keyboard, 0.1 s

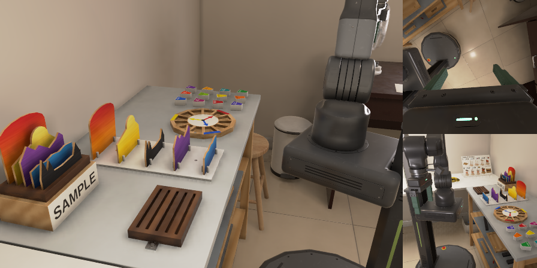R 604 265 1333, 0 100 0, 61 0 79, 110. Base. Camera 1344, 0 43 90, 100 0 0

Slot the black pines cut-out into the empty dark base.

> a12 f1 s6 q2 j1
